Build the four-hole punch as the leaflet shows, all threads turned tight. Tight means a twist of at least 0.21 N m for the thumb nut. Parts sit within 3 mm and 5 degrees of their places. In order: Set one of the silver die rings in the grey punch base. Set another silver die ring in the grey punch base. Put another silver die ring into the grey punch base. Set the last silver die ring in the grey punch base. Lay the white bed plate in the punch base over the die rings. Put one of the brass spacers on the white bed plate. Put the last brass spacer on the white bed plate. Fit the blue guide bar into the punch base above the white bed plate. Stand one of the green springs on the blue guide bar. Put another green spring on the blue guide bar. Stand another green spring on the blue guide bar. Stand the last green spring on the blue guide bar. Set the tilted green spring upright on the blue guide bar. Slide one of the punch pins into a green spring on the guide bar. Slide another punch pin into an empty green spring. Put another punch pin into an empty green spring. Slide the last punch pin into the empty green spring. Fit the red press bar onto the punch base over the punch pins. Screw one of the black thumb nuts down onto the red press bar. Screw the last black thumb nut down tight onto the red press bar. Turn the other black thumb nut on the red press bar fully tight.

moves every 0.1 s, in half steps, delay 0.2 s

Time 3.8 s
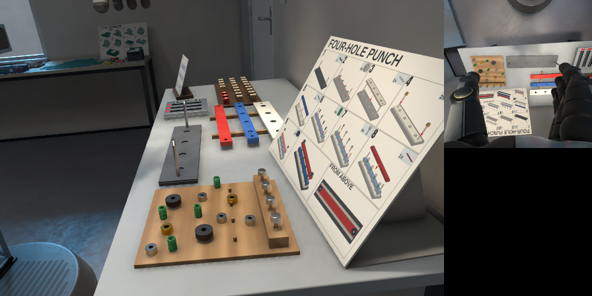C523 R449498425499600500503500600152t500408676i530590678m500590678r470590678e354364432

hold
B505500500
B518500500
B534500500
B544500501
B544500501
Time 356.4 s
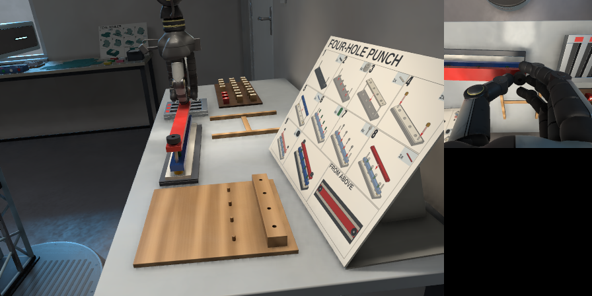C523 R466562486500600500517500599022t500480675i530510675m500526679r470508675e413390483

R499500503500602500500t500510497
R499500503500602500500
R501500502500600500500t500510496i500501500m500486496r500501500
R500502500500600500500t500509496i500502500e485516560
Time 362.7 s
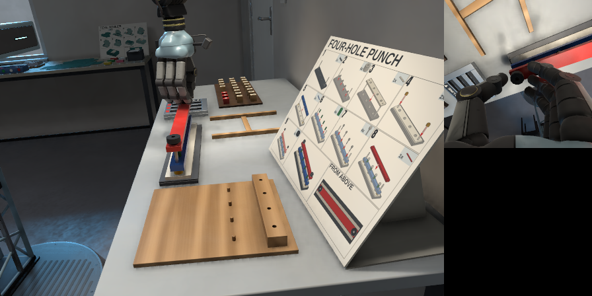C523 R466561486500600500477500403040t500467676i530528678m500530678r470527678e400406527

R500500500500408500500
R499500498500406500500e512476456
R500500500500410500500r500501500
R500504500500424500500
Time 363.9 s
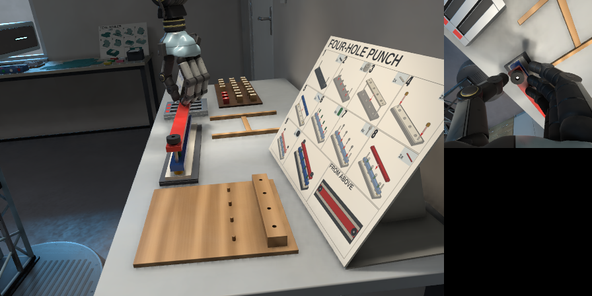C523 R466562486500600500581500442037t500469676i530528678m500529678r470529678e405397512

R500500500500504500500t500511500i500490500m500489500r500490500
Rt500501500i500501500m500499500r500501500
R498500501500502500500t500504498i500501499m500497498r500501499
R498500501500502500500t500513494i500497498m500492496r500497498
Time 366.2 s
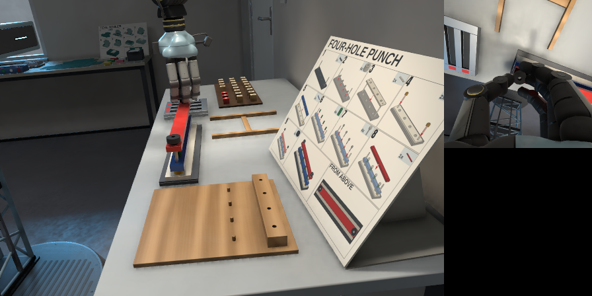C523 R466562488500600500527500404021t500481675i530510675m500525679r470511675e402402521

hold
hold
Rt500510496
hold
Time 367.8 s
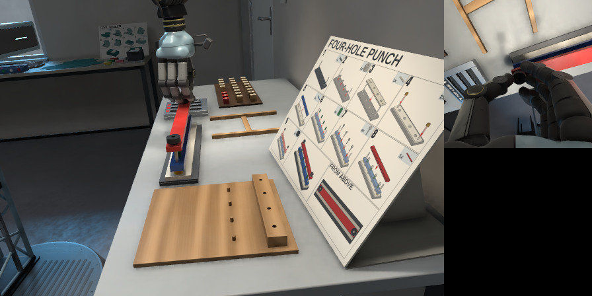C523 R466562487500600501467501406022t500480675i530513676m500525679r470513676e399408530

R501502496500524500500e498514513
R501504496500548500500
R499504496500558500500
R501504496500556500500
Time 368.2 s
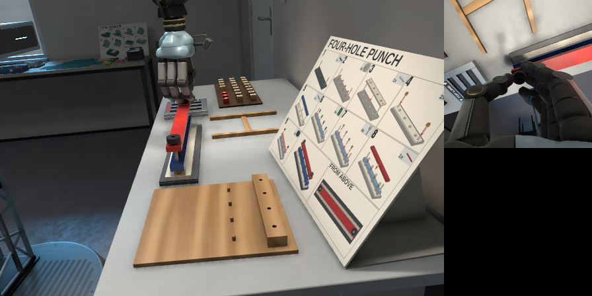C523 R466562487500600500457500410022t500480675i530513676m500525679r470513676e399410532

R502504495498536501500
hold
hold
R503504490500502500500
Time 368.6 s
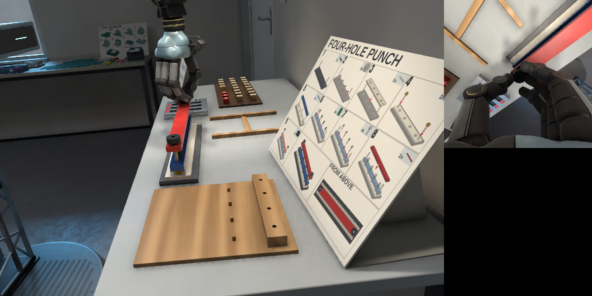C523 R466562488500600500432500426022t500479675i530513676m500524679r470513676e398411534

hold
hold
R503504490498504501500t500506498m500491497
Rt500501500m500500501e503512508
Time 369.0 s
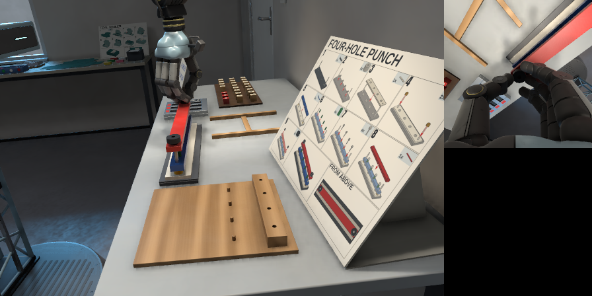C523 R466562488500600501432501427021t500479675i530513676m500524679r470513676e398411534

Rt500499500i500501500m500501500r500501500
R501504491500504500500
R500504494500504500500t500500499i500502500m500501499r500502500
R499502496500504500500i500502500r500502500
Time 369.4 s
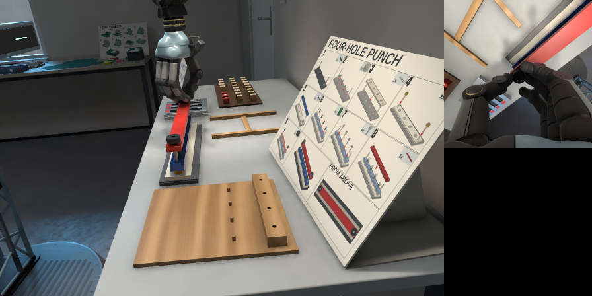C523 R466562488500600500431500428025t500477676i530513676m500525680r470513676e398412535

Rt500498499i500506500m500505499r500506500
R499500496498498501500t500493500i500512502m500506500r500511502
R499496496498474501500t500492500i500512502m500503500r500511502
R500494500500446500500t500493501r500509502
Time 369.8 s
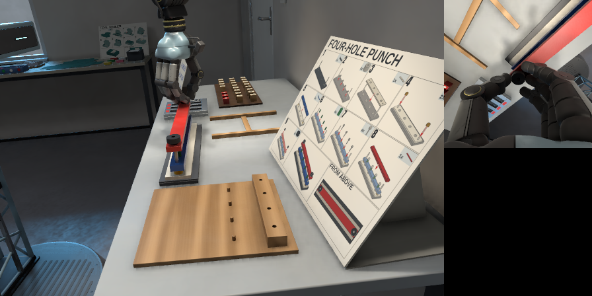C523 R466562487500600501429500430029t500475675i530516676m500527679r470516676e398412535

R500494500500428500500t500498501i500505501m500499500e505474473
R500498500500418500500t500501500
R498502501500418500500t500502500e510476469
R500504500500426500500r500501500
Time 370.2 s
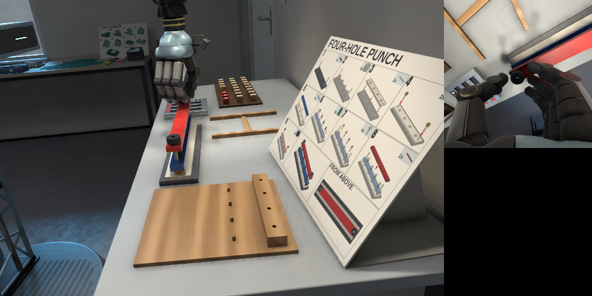C523 R466561486500600500457500410040t500467676i530527678m500530679r470527678e399409531

R499504498500446500500
hold
R500500500
R500500500500500500500
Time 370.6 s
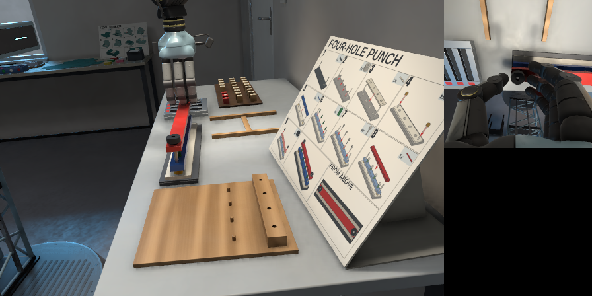C523 R466562487500600500509500400037t500469676i530528678m500529678r470528678e401405525

hold
hold
R500500500t500503500i500497500m500496500r500497500
R501500502500502500500t500507500i500493500m500492500r500493500
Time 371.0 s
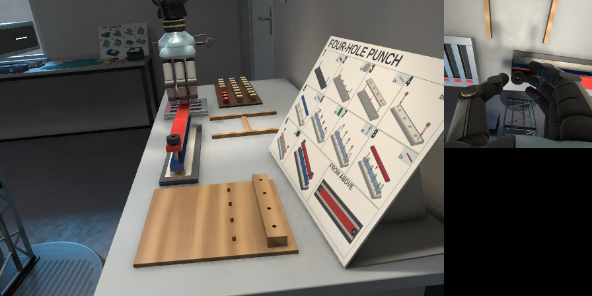C523 R466562487500600500511500401037t500469676i530528678m500529678r470529678e402404524

R501500502500504500500t500510500i500490500m500489500r500490500
R501500502t500510500i500495500m500494500r500494500
R501500502500502500500t500499500i500495500m500499499r500495500
R501500502500502500500t500505498i500498499m500494498r500499499
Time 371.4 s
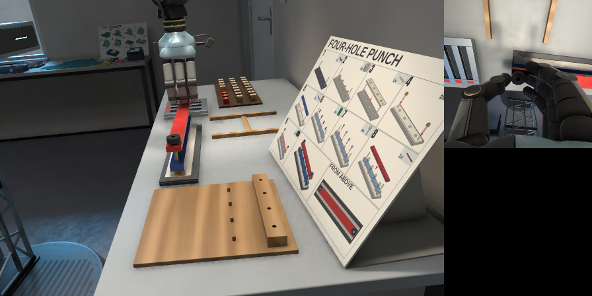C523 R466562487500600500510500400026t500474676i530521678m500524679r470521678e401405525

Rt500513495i500494498m500488496r500495498
R500500500502506499500t500522491i500491496m500484495r500491496
R500500500502526499500t500523490i500491496m500482494r500490496e496508514
R500500500500546500500i500493498m500481494r500493498
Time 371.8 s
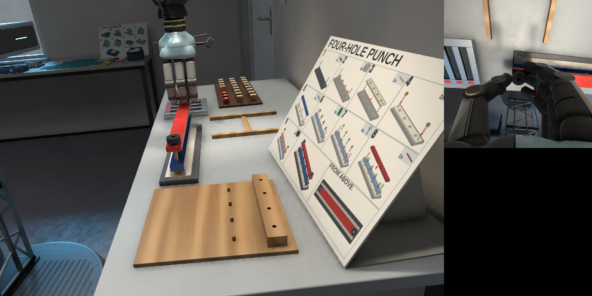C523 R466562487500600500508500400025t500477676i530516677m500525679r470517677e401405525

R501500497500554500500t500520492
R499500496500552500500t500517493i500499500
R499500496500534500500t500515494r500500501
Rt500513495i500501501r500501501
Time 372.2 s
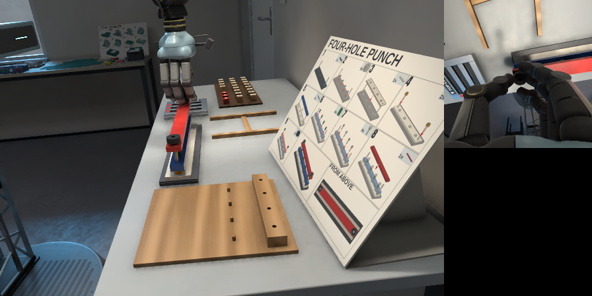C523 R466562488500600500476500403021t500481674i530508674m500525679r470509674e400407529

Rt500512496i500502501r500502501
Rm500481494
Rt500511496m500482494
Ri500501500r500502500
Rt500510496
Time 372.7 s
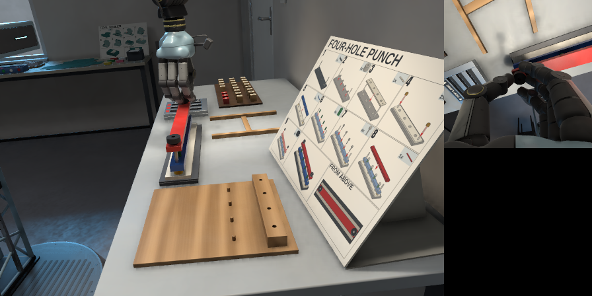C523 R466562488500600500467500406022t500480675i530510675m500525679r470510675e399408530

Ri500501501
Rt500508497m500487496
Rt500503499i500500501m500496499
Rt500499500i500499499m500501500
Ri500500499
Ri500501499m500501500r500501500
Rt500499500i500502500m500501500r500502500
Rt500498500i500504500m500503500r500504500
Rt500493500i500511501m500505499r500511501
Rt500488500i500516502m500506499r500514502
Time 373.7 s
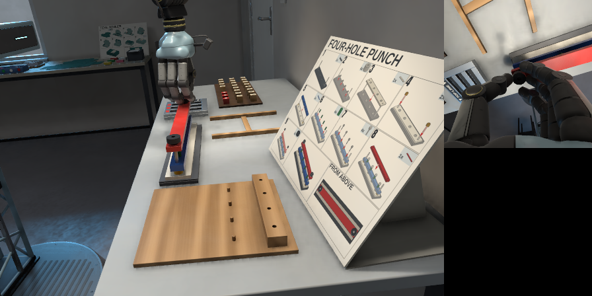C523 R466562487500600500467500406026t500478675i530511675m500527680r470513675e400408530

Rt500489501i500514503m500503499r500513503
Rt500495501i500509502m500500499
Rr500505501
Ri500502500
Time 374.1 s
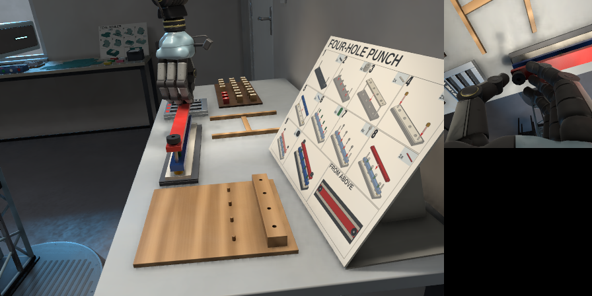C523 R466562487500600500466500406041t500468675i530526677m500532679r470526677e400408530

Rm500499500
Ri500501500
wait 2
R500488500
R501474497500498500500
R501458489500486500500e482476491
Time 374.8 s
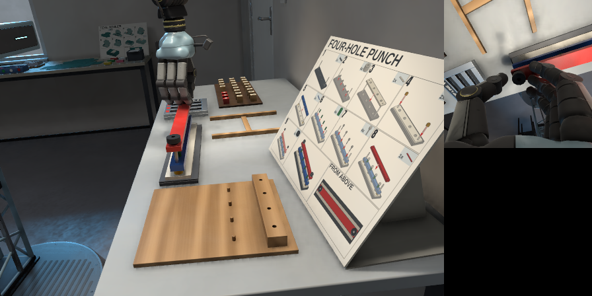C523 R466562487500600500467500406040t500467676i530530678m500531678r470530678e400408530

R501454478500470500500
R500468464500450500500
R501486453500434500500
R502496451500428500500
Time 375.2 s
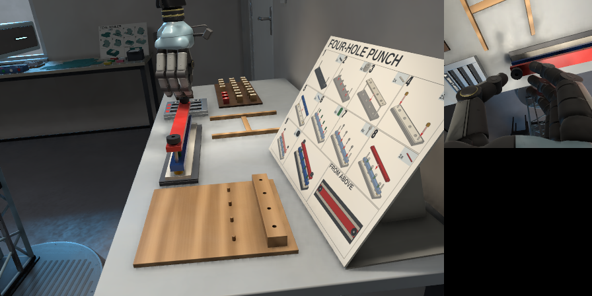C523 R466555485500600500477500403040t500467676i530530678m500531678r470530678e397403528

R502496451498426501500e525476443
R501494449498426501500e523478443
R501496449500426500500e522478440
R501496449500426500500
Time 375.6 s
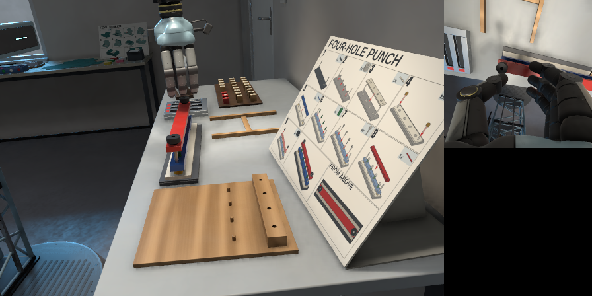C523 R467553475500600500529500404040t500467676i530530678m500531678r470530678e401396515

R500496449500426500500
R502494451500426500500
R501496449498426501500
R501496449498426501500
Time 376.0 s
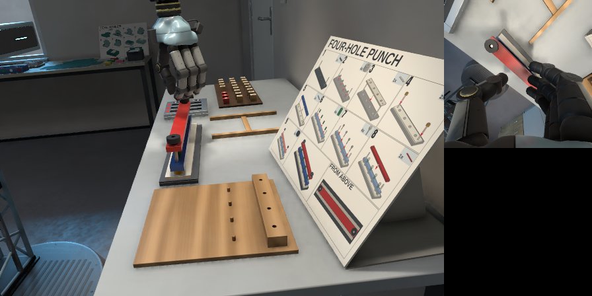C523 R467552463500600500580500440040t500467676i530530678m500531678r470530678e407390497

R500496451500426500500e512484437
R501494449500426500500
R501496449500426500500
R501496449500428500500
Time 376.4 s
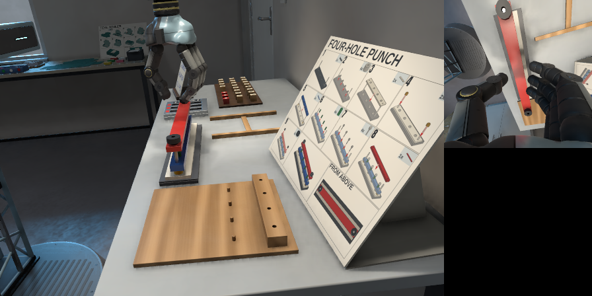C523 R467551453500600500599500484040t500467676i530530678m500531678r470530678e409387486

R501496449500428500500
R500496449500426500500
R500496451498426501500e501492441
R502494451500426500500e499494443
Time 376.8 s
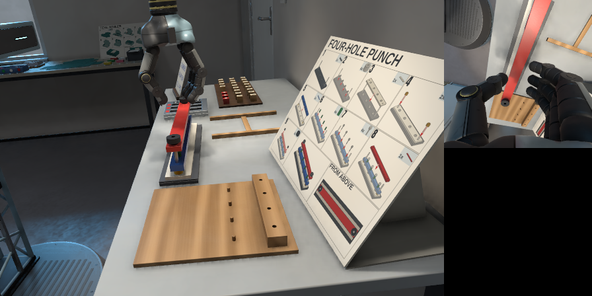C523 R468550442500600500592500539040t500467676i530530678m500531678r470530678e410384471

R502494451500426500500
R501496449499426498500
R501496449499426498500
R501496449500426500500
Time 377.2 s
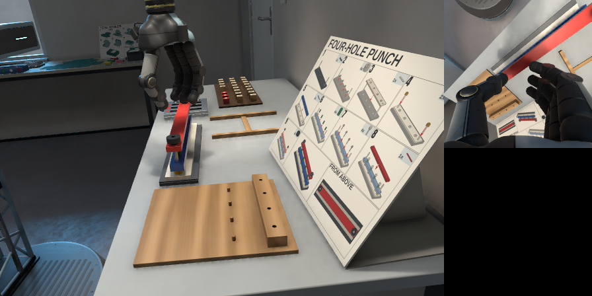C523 R468549432500600500557500582040t500467676i530530678m500531678r470530678e411383457

R501496449498428501500
R502496451498428501500e494500447
R501496453500430500500e493500448
R500502458500438500500
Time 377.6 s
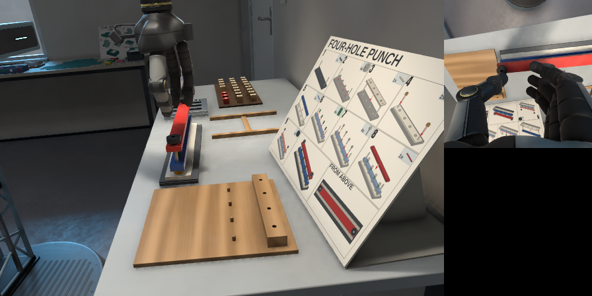C523 R468549421500600500505500600040t500467676i530530678m500531678r470530678e409382443

R500508464500450500500
R500522481500470500500
R500534494500488500500
R501532497
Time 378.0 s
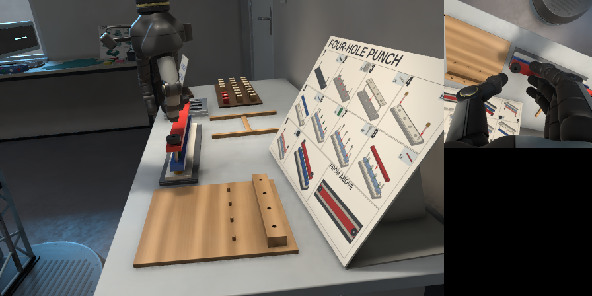C523 R468549411500600500460500592040t500467676i530530678m500531678r470530678e408383432

R500520500
hold
R501502502
hold
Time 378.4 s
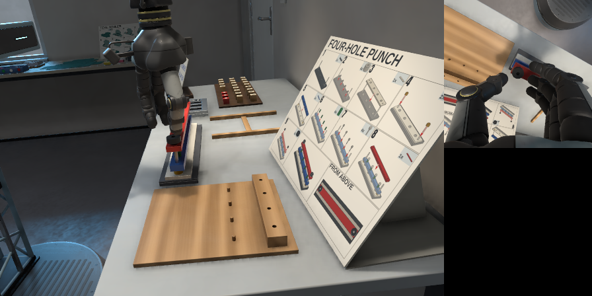C523 R468555410499600500455500589040t500467676i530530678m500531678r470530678e412386429

R500500500
hold
hold
hold
R500510500t500501500
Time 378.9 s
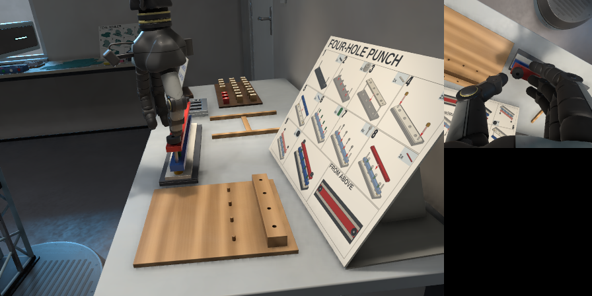C523 R468555411500600500455500589040t500467676i530530678m500531678r470530678e412386429

R499518498t500504499i500499500m500498500r500498500
R501526497t500501500m500499500r500499500
R500528500t500502500m500499500r500499500
R500522500t500505499i500498500m500497500r500498500
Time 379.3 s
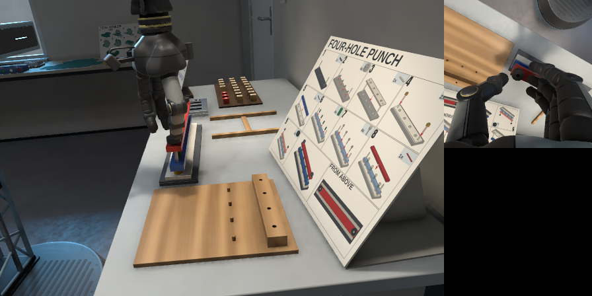C523 R469559410500600500455500589037t500469676i530530678m500529678r470529678e414389428

R500514500t500500501i500499500m500499500r500499500
Rt500499500
hold
hold
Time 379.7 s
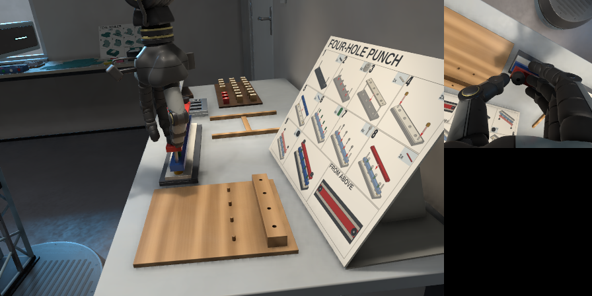C523 R469562410500600500455500589035t500470676i530528678m500528678r470528678e416391428

hold
Rt500502500i500499500m500498500r500499500
R500500500500502500500t500505500i500496500m500495500r500495500
Rt500509500i500492500m500492500r500492500
R500500500500502500500t500511500i500490500m500490500r500489500
R501500497500504500500t500505500i500496500m500500499r500495500
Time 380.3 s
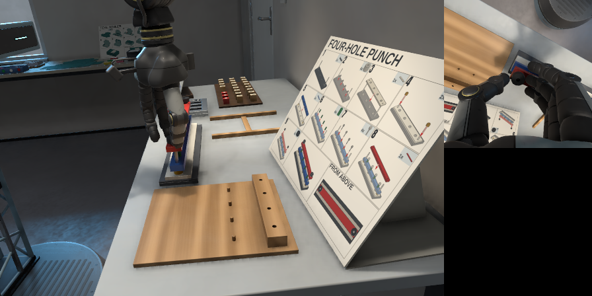C523 R469562410500600500456500590030t500472676i530526678m500525678r470526678e416391428

Rt500499500i500496500m500501499r500495500
R499502498500502500500t500505498i500499499m500494498r500499499
R500502500500506500500t500513495i500495498m500488497r500495498
R500500500500528500500t500521492i500491497m500484496r500491497
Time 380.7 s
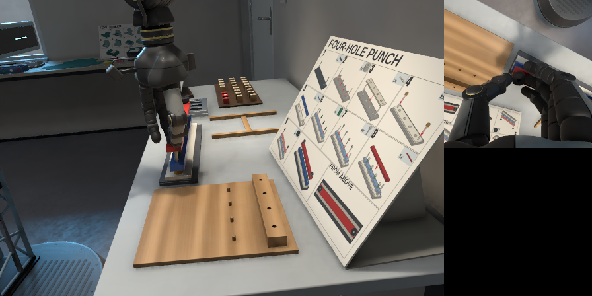C523 R469562410500600500458500591026t500476676i530519678m500526678r470518678e416391428

R500500500500556500500t500522491i500491497m500483495r500491497
R498500501500582500500e513502544
R497500503500600500500t500518493m500481495
R499500503500608500500t500516494i500500501m500481495r500499500
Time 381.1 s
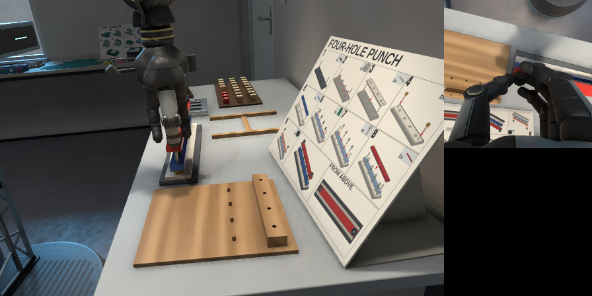C523 R469562410500600500494500600022t500481675i530510674m500526679r470509675e418391433

R499500503500610500500t500514494i500501501m500483495r500501500e516508558
R499500503500610500500t500512495i500502501m500485496r500502501
R501500502500610500500t500510496i500502501r500503501
R500500500500610500500t500509496i500503501r500503501e518514564
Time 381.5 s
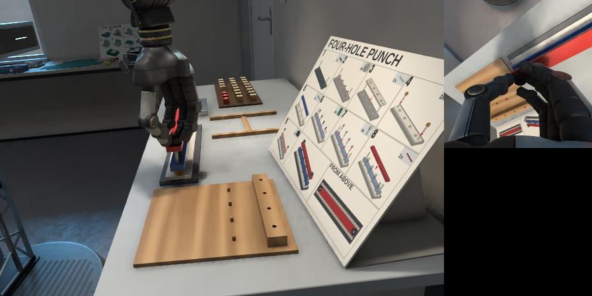C523 R468562410500600501560500580022t500481675i530510675m500526679r470508674e420392441

R500500500498610501500t500509497m500484496
R501500502498606501500t500508497
R500500500500604500500
R500502500500602500500
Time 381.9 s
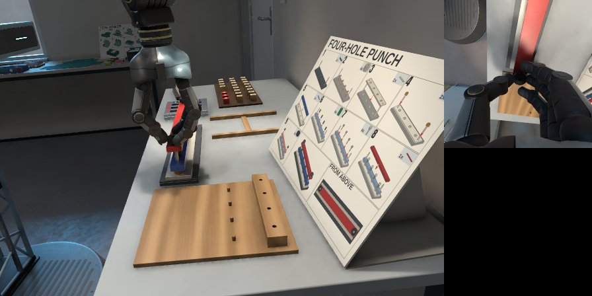C523 R468562411500600500600500501022t500480675i530513676m500526679r470511675e424396457

R501500502500600500500r500501501e516526558
R501500502500590500500
R500502500500576500500
R500502500500550500500
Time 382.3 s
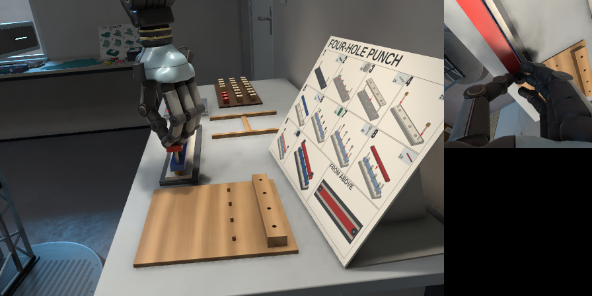C523 R468562411500600500580500440023t500480676i530513676m500526680r470512676e426399465

hold
R503500501
R503500501
hold
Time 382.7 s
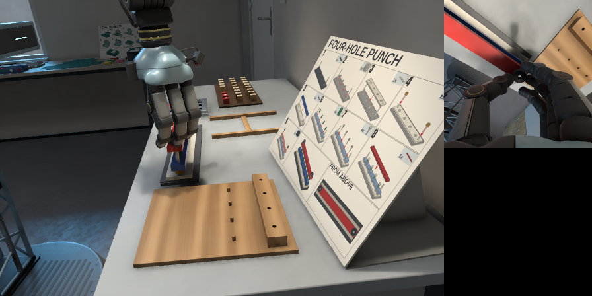C523 R468562411500600500559500419022t500480675i530513676m500524680r470513676e428402471

hold
R503500501500522500500
R503500501500546500500e509518526
R505500502500556500500
R504502501502552499500
R504502501502532499500
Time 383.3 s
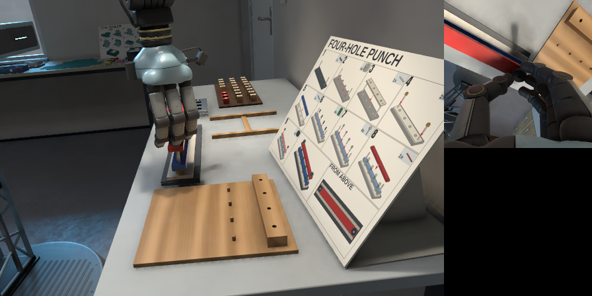C523 R468562411500600500545500410021t500479675i530513676m500524680r470513676e428404473

hold
Rt500508497m500490496
hold
hold
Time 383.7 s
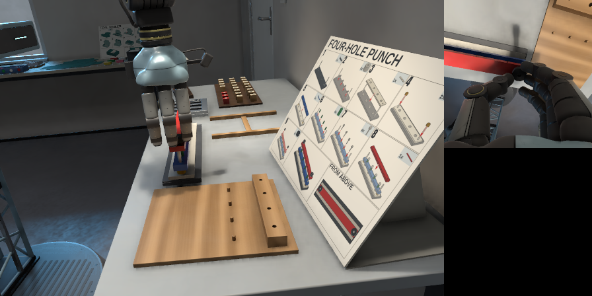C523 R468562411500600500521500402019t500480675i530513676m500522679r470513676e429406476

hold
R502500499500522500500t500508497m500489496
R501500497500546500500e507520527
R503502497500556500500
R504502499500552500500t500509497i500499500m500492498
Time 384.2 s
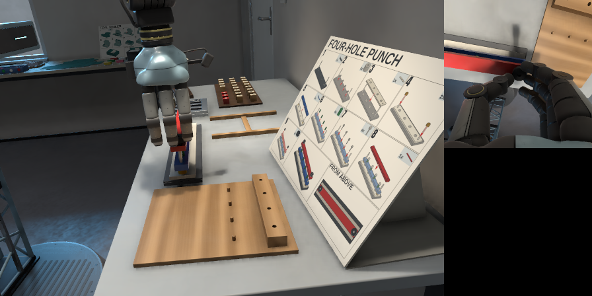C523 R468562411500600501509501400017t500480675i530513676m500520678r470513676e430407479

R503502497500532500500
R501502496498512501500i500501500
Rm500491497
hold
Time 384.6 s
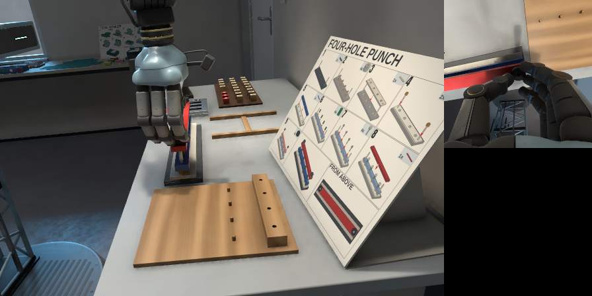C523 R469562411500600501481501402018t500480675i530511675m500521678r470513676e431410482

hold
R501502496500524500500
R501502496500546500500
R501502496500556500500e508522523
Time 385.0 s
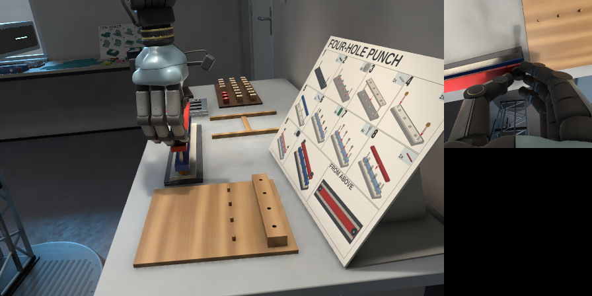C523 R469562411500600500478500403018t500480675i530511675m500521678r470513676e431410483

R502504495500554500500
R504504492500534500500i500499500m500497499
Rm500499500
R501504491
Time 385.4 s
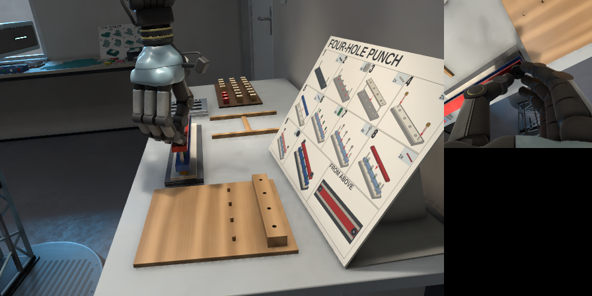C523 R469562412500600500446500416013t500480675i530513675m500516677r470513676e432413487

R502504493498502501500t500508497
Ri500501501
hold
Rt500507498r500501500
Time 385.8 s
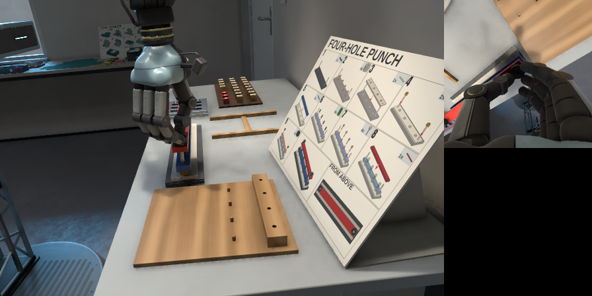C523 R469562411501600500442501419013t500480675i530513675m500516677r470513676e432414487

hold
R498504494501504502500
R499504496501524502500
R501504496500546500500
R500504494500556500500e507524519
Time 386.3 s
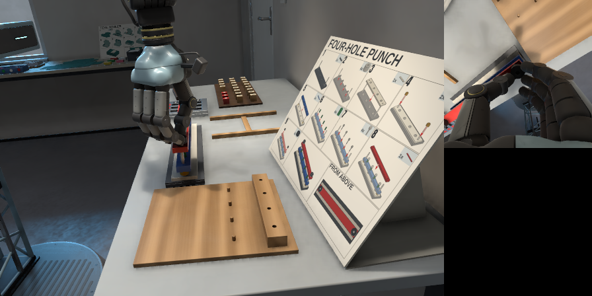C523 R469562411500600500441500419013t500480675i530513676m500516677r470513676e432414487

R497504492500554500500
R497504492501536502500m500501500
Rt500508497i500502501m500499500
hold
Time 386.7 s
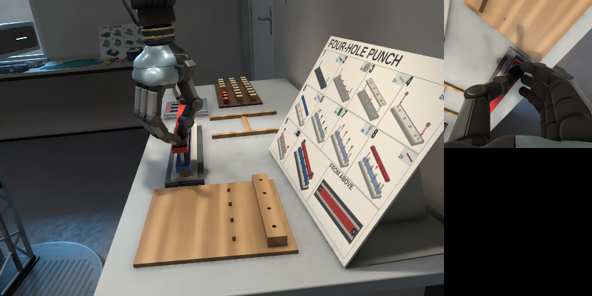C523 R470562412501600500417501444013t500480675i530513676m500516677r470513676e432417491

Rt500507497
hold
hold
Rt500504499i500499500
Rt500499500i500499500m500499500
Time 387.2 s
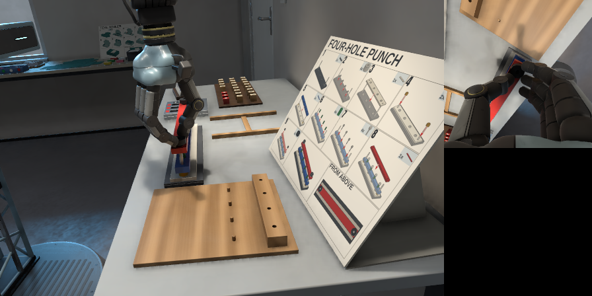C523 R470562411500600500414500449012t500481675i530515676m500516677r470513676e432418492

Ri500501500m500501500r500501500
Rt500499500
Ri500502500m500502500r500502500
Rt500499500m500502500r500502500
Rt500495500i500505500m500506500r500506500
Rt500490500i500512501m500510500r500511501
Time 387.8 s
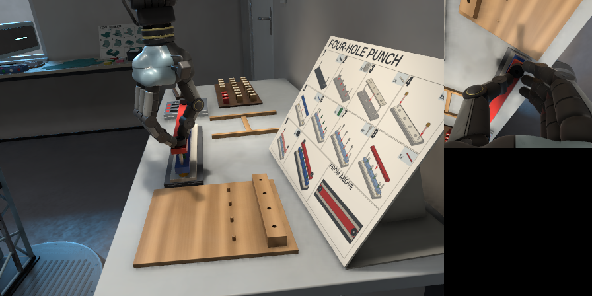C523 R469562411500600500413500450015t500479675i530517676m500517677r470515676e433418492

Rt500486500i500514502m500511501r500513501
Ri500509502m500508501r500510501
Rt500496500r500506501
Rm500502500
